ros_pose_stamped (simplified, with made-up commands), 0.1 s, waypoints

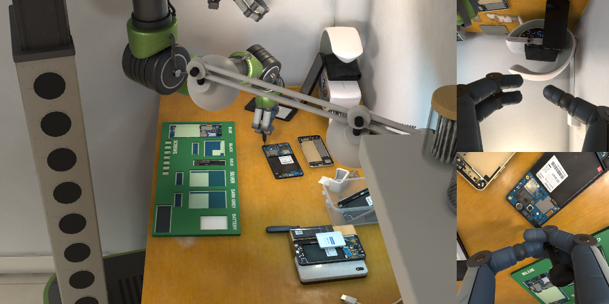R 396 3 50, -2 0 -100, -66 -75 2, 0, tips 0 4 125, 12 -2 128, -12 3 128. L 438 165 303, 71 -29 -64, 35 94 -4, 24, tips 0 21 130, 12 -20 130, -12 -20 130. Base. Camera -116 -1398 1054, 23 78 -58, 96 -28 0
right_pose: {position: {x: 0.3957, y: 0.0030, z: 0.0496}, orientation: {x: 0.935, y: -0.356, z: -0.010, w: 0.006}}
right_gripper: {position: 0.0000}
right_thumb: {thumb_x: 0.0000, thumb_y: 0.0042, thumb_z: 0.1248}
right_index: {index_x: 0.0115, index_y: -0.0019, index_z: 0.1282}
right_middle: {middle_x: -0.0115, middle_y: 0.0029, middle_z: 0.1279}
left_pose: {position: {x: 0.4382, y: 0.1650, z: 0.3025}, orientation: {x: 0.154, y: 0.892, z: -0.092, w: 0.415}}
left_gripper: {position: 0.0236}
left_thumb: {thumb_x: 0.0000, thumb_y: 0.0209, thumb_z: 0.1295}
left_index: {index_x: 0.0115, index_y: -0.0198, index_z: 0.1303}
left_middle: {middle_x: -0.0115, middle_y: -0.0197, middle_z: 0.1303}
base: {forward: 0.0000, left: 0.0000, turn_left: 0.000}

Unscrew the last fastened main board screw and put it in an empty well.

right_pose: {position: {x: 0.3950, y: 0.0027, z: 0.0488}, orientation: {x: 0.935, y: -0.354, z: -0.008, w: 0.006}}
right_thumb: {thumb_x: 0.0000, thumb_y: 0.0180, thumb_z: 0.1121}
right_index: {index_x: 0.0115, index_y: -0.0159, index_z: 0.1184}
right_middle: {middle_x: -0.0115, middle_y: -0.0087, middle_z: 0.1202}
left_pose: {position: {x: 0.4377, y: 0.1654, z: 0.3026}, orientation: {x: 0.154, y: 0.892, z: -0.092, w: 0.415}}
left_gripper: {position: 0.0239}
left_thumb: {thumb_x: 0.0000, thumb_y: 0.0212, thumb_z: 0.1296}
left_index: {index_x: 0.0115, index_y: -0.0195, index_z: 0.1305}
left_middle: {middle_x: -0.0115, middle_y: -0.0200, middle_z: 0.1305}
base: {forward: 0.0002, left: 0.0000, turn_left: 0.000}
